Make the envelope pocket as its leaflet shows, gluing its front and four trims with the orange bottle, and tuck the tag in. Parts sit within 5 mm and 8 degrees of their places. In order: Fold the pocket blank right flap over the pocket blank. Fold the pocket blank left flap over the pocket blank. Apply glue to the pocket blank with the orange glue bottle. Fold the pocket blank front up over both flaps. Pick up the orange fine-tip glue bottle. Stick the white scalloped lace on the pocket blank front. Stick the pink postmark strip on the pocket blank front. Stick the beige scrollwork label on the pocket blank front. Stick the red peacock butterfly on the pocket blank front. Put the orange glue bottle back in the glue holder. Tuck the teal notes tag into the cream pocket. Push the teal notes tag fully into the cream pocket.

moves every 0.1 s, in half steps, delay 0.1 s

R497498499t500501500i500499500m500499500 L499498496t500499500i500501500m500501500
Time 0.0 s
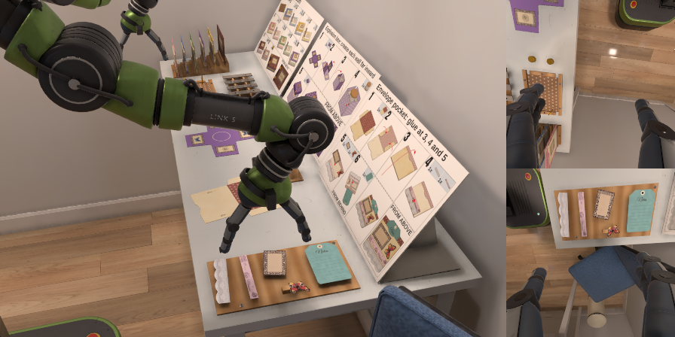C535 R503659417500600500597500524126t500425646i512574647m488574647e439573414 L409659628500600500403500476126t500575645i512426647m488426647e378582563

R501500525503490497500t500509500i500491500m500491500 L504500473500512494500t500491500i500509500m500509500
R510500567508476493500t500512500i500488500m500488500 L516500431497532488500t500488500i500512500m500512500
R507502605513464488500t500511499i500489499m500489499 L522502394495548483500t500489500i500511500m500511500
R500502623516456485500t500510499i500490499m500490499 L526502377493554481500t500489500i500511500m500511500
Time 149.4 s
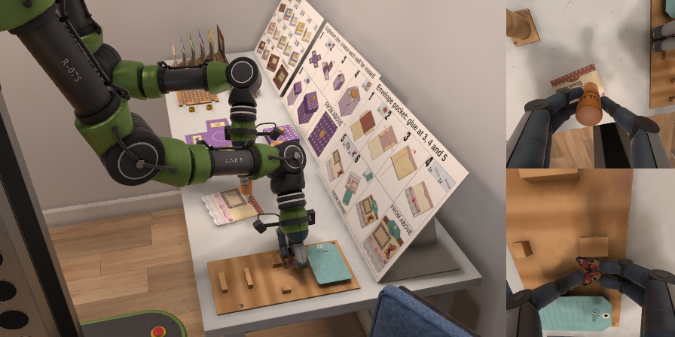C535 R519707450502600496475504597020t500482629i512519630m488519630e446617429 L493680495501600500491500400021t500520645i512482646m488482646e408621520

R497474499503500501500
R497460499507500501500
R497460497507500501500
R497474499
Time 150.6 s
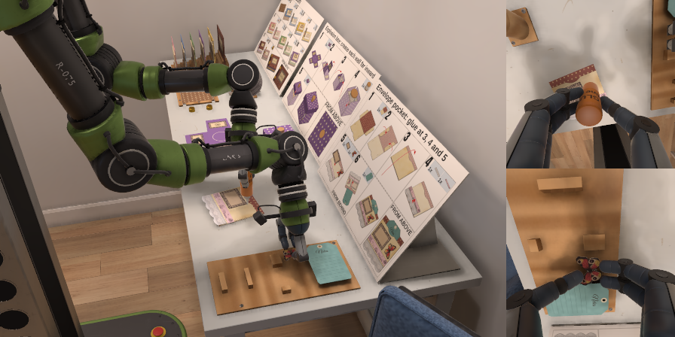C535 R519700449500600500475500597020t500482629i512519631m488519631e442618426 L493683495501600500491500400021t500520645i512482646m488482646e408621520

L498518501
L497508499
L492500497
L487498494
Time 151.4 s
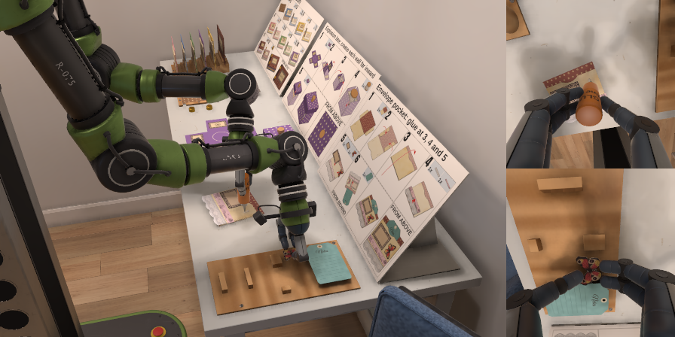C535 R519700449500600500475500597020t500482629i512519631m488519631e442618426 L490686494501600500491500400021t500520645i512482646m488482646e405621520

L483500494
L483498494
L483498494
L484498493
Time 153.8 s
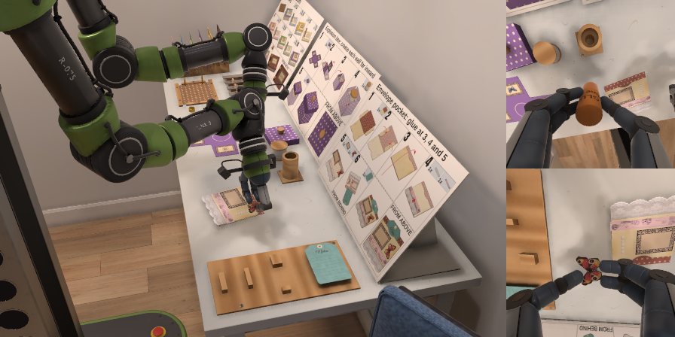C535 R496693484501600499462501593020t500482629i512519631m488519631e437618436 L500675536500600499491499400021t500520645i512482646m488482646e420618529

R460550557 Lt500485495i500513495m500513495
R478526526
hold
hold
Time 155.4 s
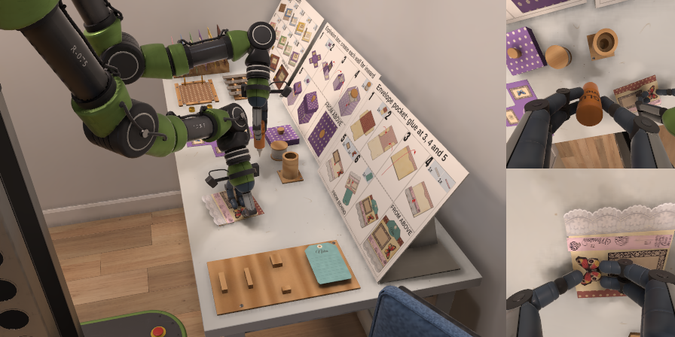C535 R490707494500600500459500591020t500482630i512519630m488519630e440614444 L501675539500600499491499400021t500520645i512482646m488482646e420618530

hold
Rt500503499i500498499m500498499
Rt500501500i500499500m500499500
Rt500499500i500501500m500501500
Rt500498500i500502500m500502500
hold
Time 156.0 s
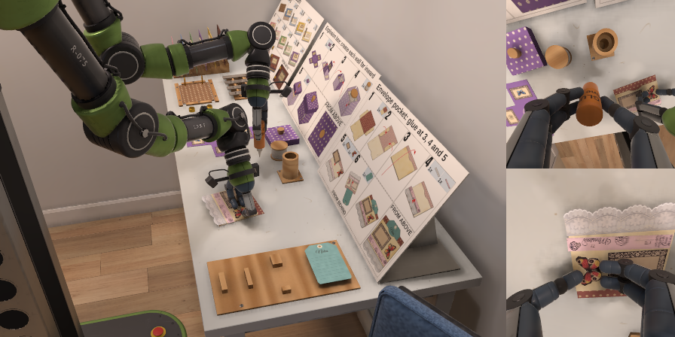C535 R490707494500600500459500591022t500481629i512520630m488520630e440614444 L501675539500600499491499400021t500520645i512482646m488482646e420618530

Ri500501500m500501500
Rt500498501i500499500
Rt500498501m500499500
Rt500497501
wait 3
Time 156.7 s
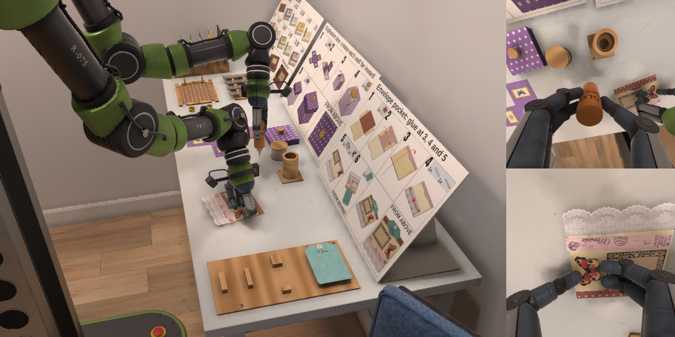C535 R490707494500600500459500591023t500480629i512520630m488520630e440614444 L501675539500600499491499400021t500520645i512482646m488482646e420618530

Rt500491501i500505500m500505500
R497498497
Rt500491501
hold
R500498500t500501500i500501501
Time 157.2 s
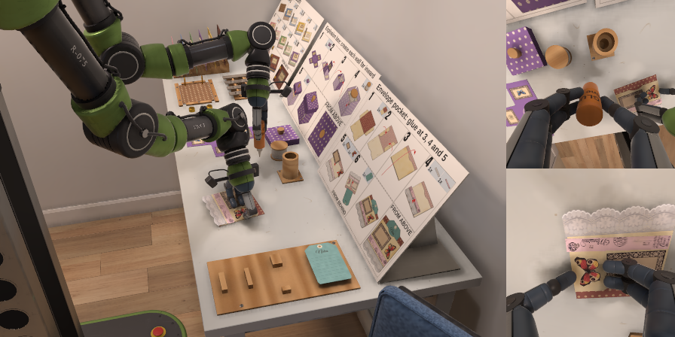C535 R490707494500600500459500591036t500471630i512524630m488524630e439615444 L501675539500600499491499400021t500520645i512482646m488482646e420618530

Rt500503499i500501501
R500496500t500504499
Ri500501501
R499492496497500499500
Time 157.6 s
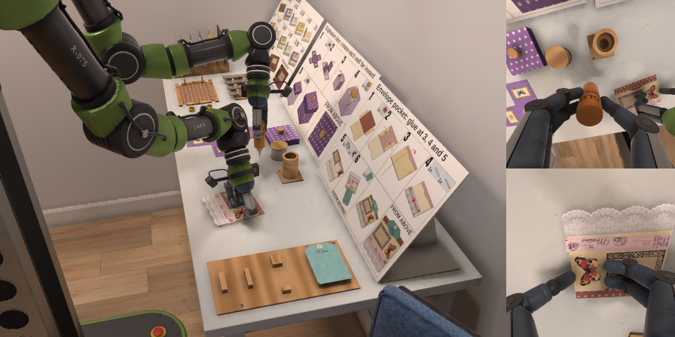C535 R490707494500600500459500591034t500473629i512525631m488525630e439615444 L501675539500600499491499400021t500520645i512482646m488482646e420618530

R500486494495500498500
R501484491487500494500
R503490486479500491500i500500499
R501498487478500489500
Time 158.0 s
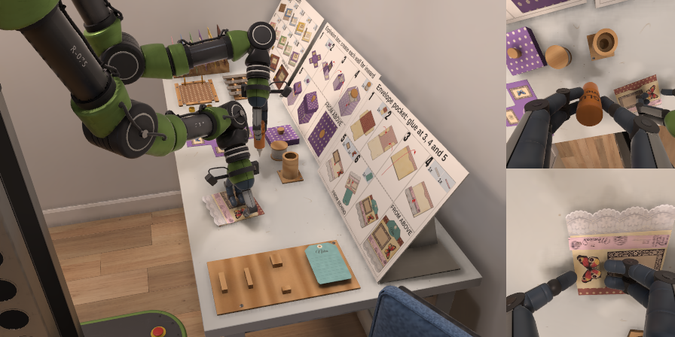C535 R490705493502600496459505591034t500474629i512525631m488525630e440614446 L501675539500600499491499400021t500520645i512482646m488482646e420618530

R502508488
R500510494
hold
hold
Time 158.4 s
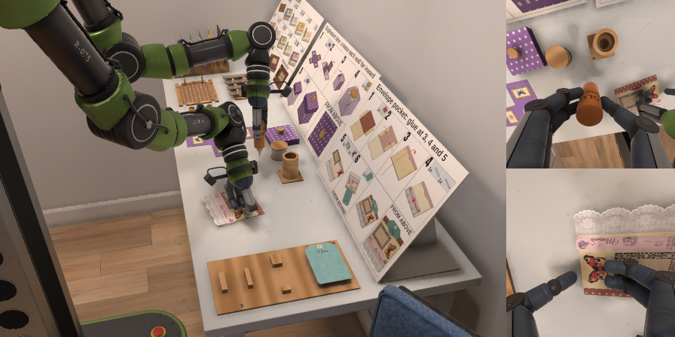C535 R491706491506599488459514590034t500474629i512525630m488525630e441613449 L501675539500600499491499400021t500520645i512482646m488482646e420618530

hold
R497498499
R497494499
R498486501503500501500
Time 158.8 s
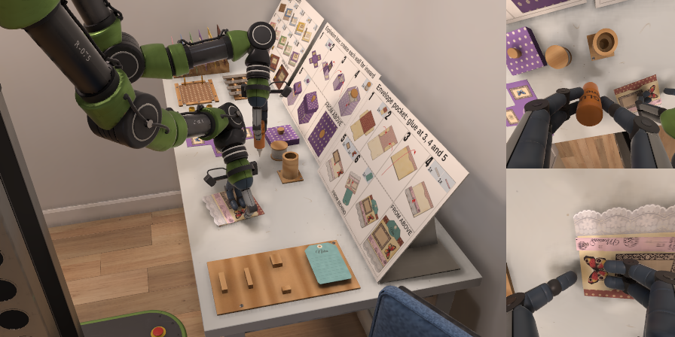C535 R491706491506599488459514590034t500474629i512525630m488525630e440613449 L501675539500600499491499400021t500520645i512482646m488482646e420618530

R497478503508500503500
R496470506514500507500
R496464510521500509500
R495466509518500508500
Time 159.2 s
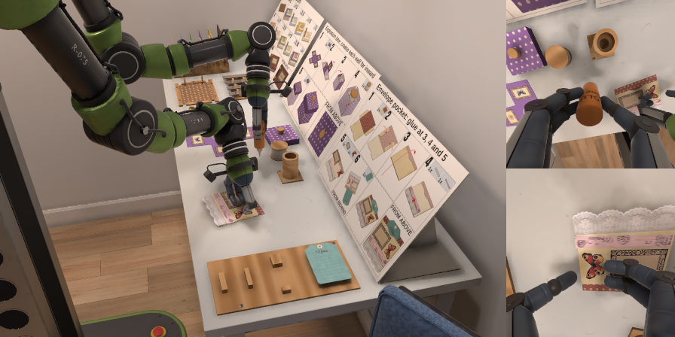C535 R490702493502600495459506591034t500474629i512525630m488525630e438615444 L501675539500600499491499400021t500520645i512482646m488482646e420618530

R498478505513500506500
hold
hold
hold
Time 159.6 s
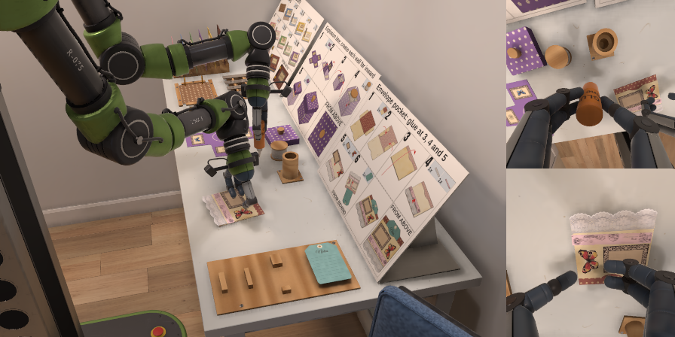C535 R490699494500600500459500591034t500474629i512525630m488525630e437616441 L501675539500600499491499400021t500520645i512482646m488482646e420618530

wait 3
R499500496
hold
hold
R497484499
R497472499
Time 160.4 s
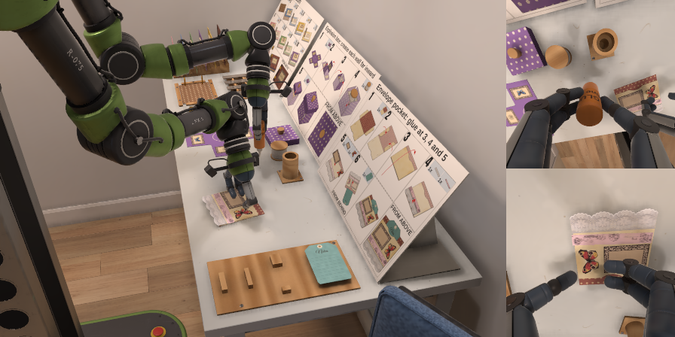C535 R490699494500600500459500591034t500474629i512525630m488525630e437616441 L501675539500600499491499400021t500520645i512482646m488482646e420618530

R497472499
hold
hold
hold
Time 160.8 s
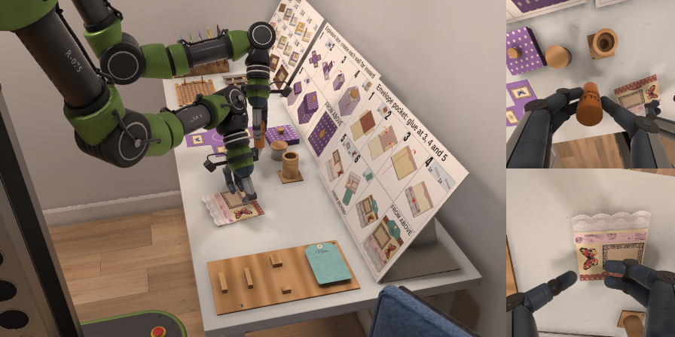C535 R490696494500600500459500591034t500474629i512525630m488525630e437617440 L501675539500600499491499400021t500520645i512482646m488482646e420618530

Rt500500501i500500501m500500501
Rt500494506i500506506m500506506
Rt500478515i500521515m500521515
Rt500462516i500537516m500537516
Rt500463510i500540509m500540509
hold
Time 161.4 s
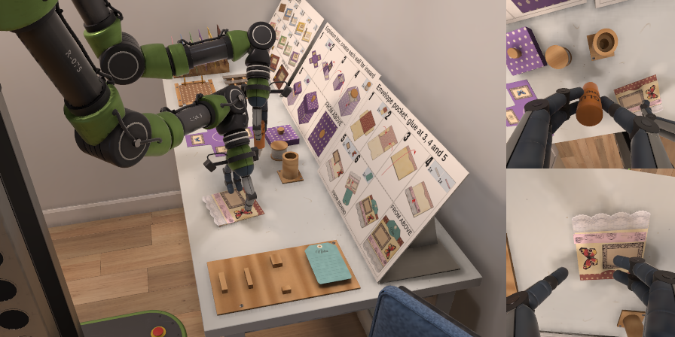C535 R490696494500600500459500591093t500444646i512555647m488554647e437617440 L501675539500600499491499400021t500520645i512482646m488482646e420618530

Rt500487499i500512499m500513499
Rt500494498m500504499
hold
L503494497
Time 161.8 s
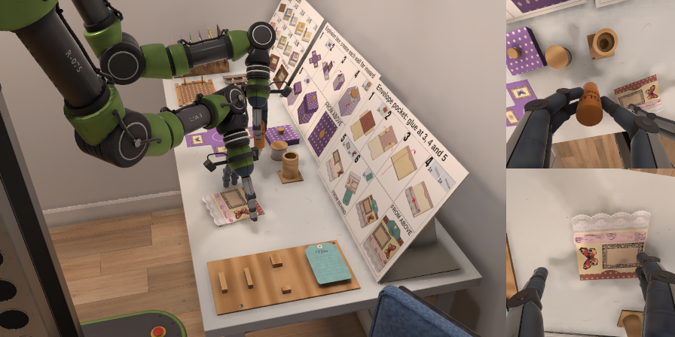C535 R490696494500600500459500591126t500426646i512574647m488574647e437616440 L501675539500600499491499400021t500520645i512482646m488482646e420618530

L520472490
L540448482
L561438476502500499500
L572446471
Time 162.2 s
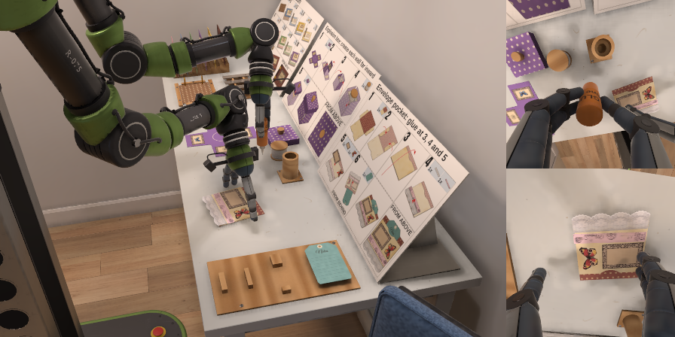C535 R490695494500600500459500591126t500425645i512574647m488574647e437616440 L505670537500600499491499400021t500520645i512482646m488482646e425617530

L580470468502502499500
L580490468
L556500478
L527500487
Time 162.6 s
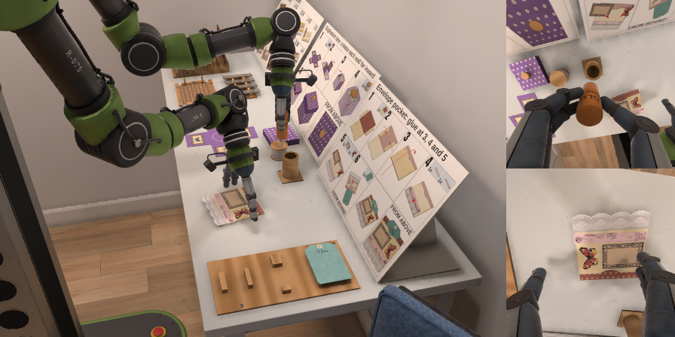C535 R490696494500600500459500591126t500425645i512574647m488574647e437617440 L520666532500600500490500401021t500520645i512482646m488482646e438611531

hold
hold
hold
L498522501
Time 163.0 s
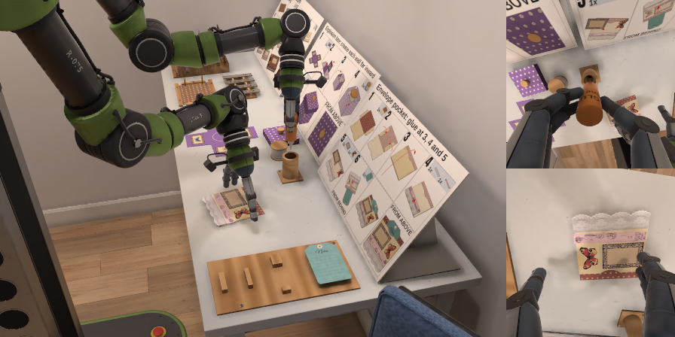C535 R490695494500600500459500591126t500425645i512574647m488574647e437617440 L521666532501600500490500401021t500520645i512482646m488482646e438611531

L498546501
L496558501
L496554501499498498500
L498544501
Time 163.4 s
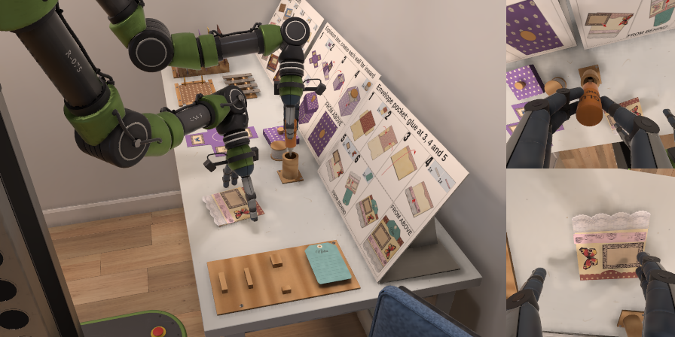C535 R490696494500600500459500591126t500425645i512574647m488574647e437617440 L521673532500600500490500401021t500520645i512482646m488482646e438611531

L497536499
L499528498
L497526497
L499524498
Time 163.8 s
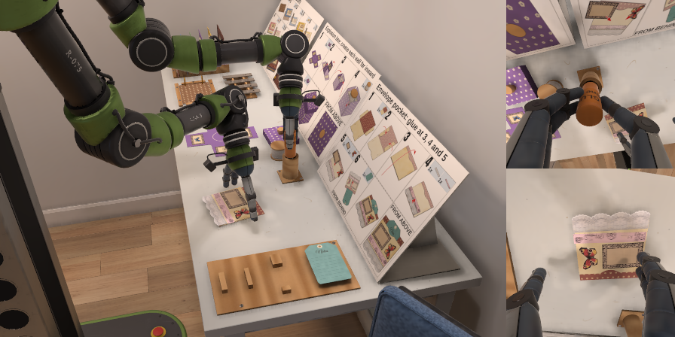C535 R490695494500600500459500591126t500425645i512574647m488574647e437617440 L521680532501600500491500400021t500520645i512482646m488482646e439611531

L499522498
L499514498
hold
hold
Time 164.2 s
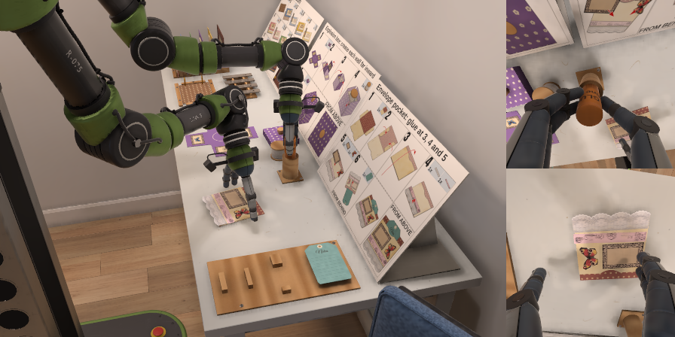C535 R490696494500600500459500591126t500425645i512574647m488574647e437617440 L521684532501600500491500400021t500520645i512482646m488482646e440610531

hold
hold
R504482483511518489500t500505500i500496500m500496500 Lt500488496i500509497m500510497
R510466470522536478500t500513500i500488500m500488500 Lt500496499i500503499m500503499
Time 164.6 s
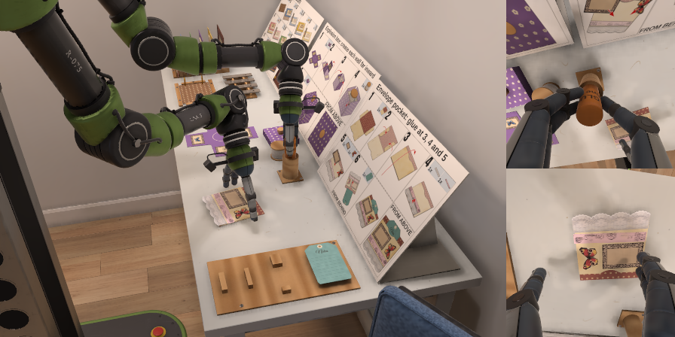C535 R490695493501600502461499592126t500427645i512572647m488573647e436617439 L521684532501600500491500400021t500520645i512482646m488482646e439610531

R512456459527550472500t500512500m500488500 Lt500501500i500499500m500499500
R513456456529554471500t500511500i500490499m500489500 L497496497t500502500i500498500m500498500
R513458458529556471500t500512500i500490499m500489500 L497474499t500503500i500497500m500497500
R514462460529558471500t500512500i500490500m500489500 L497448499t500504500i500496500m500496500
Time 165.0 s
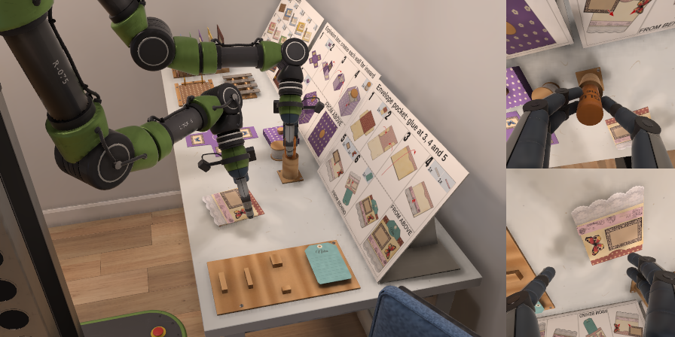C535 R493687487521597516490486599098t500442646i512557647m488557647e429621426 L521683532501600500491500400026t500523645i512479646m488480647e439611531

R513464462528558474500t500511500i500489500m500489500 L498416501t500505500i500495500m500494500
R513468462528558474500t500511500i500488500m500489500 L497404499t500503500
R513470462528558474500t500511500i500489500m500489500 L497426499
R513474462526558474500t500505500i500495500m500496500
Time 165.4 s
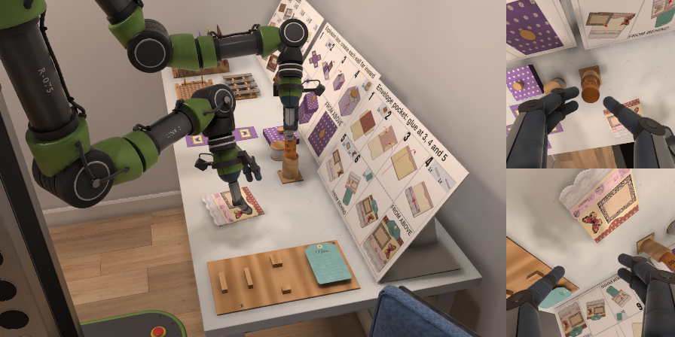C535 R496681480543588521521468592070t500457646i512544647m488544647e422622417 L521668532502600500491500400035t500527645i512475646m488474647e437612531

R514476464527558476500t500504500i500495500m500495500 L497488499
R514480464528558478500i500498500m500499500
R516482465528560478500t500506499i500496499m500496499
R514484464526560479500t500501500i500499500m500499500
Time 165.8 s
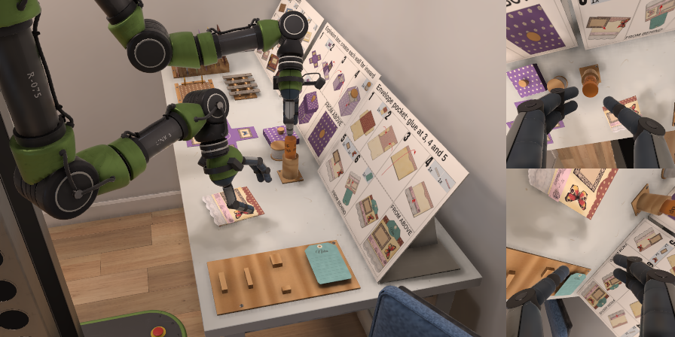C535 R500677474561578516545449573062t500461645i512540647m488540647e418622412 L521667532501600500491500400036t500527645i512474646m488474647e438611531

R514484466526562479500t500505500i500496500m500496500
R514486466526562479500t500498500i500499500m500499500
R515488468527562481500
R514490466525560481500
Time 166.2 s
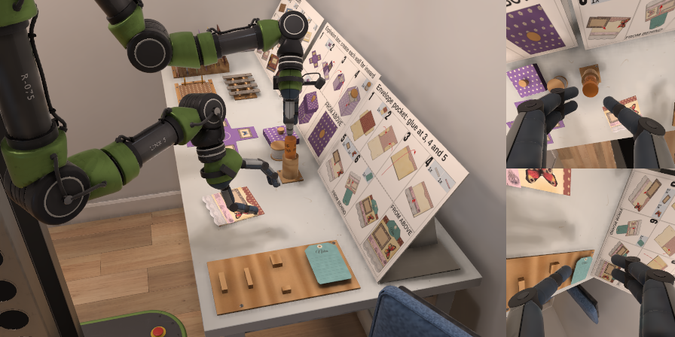C535 R503675468573568502560433543059t500462645i512538646m488538647e416622409 L521667532501600500491500400036t500527645i512474646m488474647e438611531

R514492466526560483500
R514492466526562483500
R515492468527562483500
R515492468526562483500
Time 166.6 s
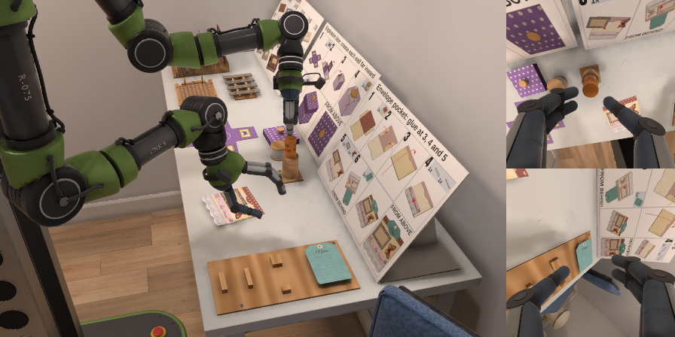C535 R506673462577561484563423508060t500461645i512538646m488538647e415622409 L521667532501600500491500400036t500527645i512474646m488474647e438611531

R517494467526562485500
R517494467527562487500
R517496467527562487500
R517494467527562487500
